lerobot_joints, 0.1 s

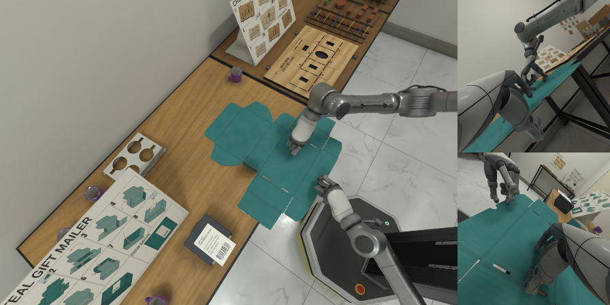R joints 27 24 -36 100 62 -77 -43, 545 -64 737, 1 1 -100, 0 100 1, 30, tips 14 19 122, 16 82 124, 7 47 80, -11 44 72. L joints -24 17 -42 112 -45 -12 45, 391 36 735, 53 -30 -79, -69 39 -61, 30, tips 14 -19 122, 16 -83 123, 7 -47 80, -10 -44 71. Torso joints 719. Base. Camera 528 393 1548, 27 -31 -91, -81 -58 -4
{"right_j1.pos": 27.0, "right_j2.pos": 24.1, "right_j3.pos": -35.8, "right_j4.pos": 100.4, "right_j5.pos": 61.6, "right_j6.pos": -77.2, "right_j7.pos": -42.5, "right_grip.pos": 29, "right_thumb_x.pos": 14.4, "right_thumb_y.pos": 18.6, "right_thumb_z.pos": 122.3, "right_index_x.pos": 16.4, "right_index_y.pos": 81.9, "right_index_z.pos": 123.5, "right_middle_x.pos": 6.6, "right_middle_y.pos": 47.3, "right_middle_z.pos": 80.1, "right_ring_x.pos": -10.6, "right_ring_y.pos": 43.6, "right_ring_z.pos": 71.5, "left_j1.pos": -23.5, "left_j2.pos": 16.7, "left_j3.pos": -42.3, "left_j4.pos": 111.6, "left_j5.pos": -45.4, "left_j6.pos": -12.1, "left_j7.pos": 44.5, "left_grip.pos": 29, "left_thumb_x.pos": 14.5, "left_thumb_y.pos": -18.7, "left_thumb_z.pos": 121.7, "left_index_x.pos": 16.3, "left_index_y.pos": -82.7, "left_index_z.pos": 123.5, "left_middle_x.pos": 6.7, "left_middle_y.pos": -46.9, "left_middle_z.pos": 80.0, "left_ring_x.pos": -10.4, "left_ring_y.pos": -43.9, "left_ring_z.pos": 71.4, "t1.pos": 719.3, "forward.pos": 0.0, "left.pos": 0.0, "turn_left.pos": 0.0}

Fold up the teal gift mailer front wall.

{"right_j1.pos": 26.7, "right_j2.pos": 23.8, "right_j3.pos": -36.2, "right_j4.pos": 99.0, "right_j5.pos": 61.1, "right_j6.pos": -76.4, "right_j7.pos": -43.3, "right_grip.pos": 29, "right_thumb_x.pos": 14.4, "right_thumb_y.pos": 20.2, "right_thumb_z.pos": 123.7, "right_index_x.pos": 15.4, "right_index_y.pos": 85.4, "right_index_z.pos": 125.8, "right_middle_x.pos": 7.0, "right_middle_y.pos": 47.3, "right_middle_z.pos": 79.3, "right_ring_x.pos": -10.6, "right_ring_y.pos": 43.5, "right_ring_z.pos": 70.8, "left_j1.pos": -20.0, "left_j2.pos": 17.4, "left_j3.pos": -42.4, "left_j4.pos": 110.5, "left_j5.pos": -43.2, "left_j6.pos": -13.7, "left_j7.pos": 45.0, "left_grip.pos": 29, "left_thumb_x.pos": 14.6, "left_thumb_y.pos": -18.5, "left_thumb_z.pos": 121.8, "left_index_x.pos": 16.1, "left_index_y.pos": -82.7, "left_index_z.pos": 123.4, "left_middle_x.pos": 6.0, "left_middle_y.pos": -46.9, "left_middle_z.pos": 80.1, "left_ring_x.pos": -10.4, "left_ring_y.pos": -44.1, "left_ring_z.pos": 71.5, "t1.pos": 718.4, "forward.pos": 0.0, "left.pos": 0.0, "turn_left.pos": 0.0}
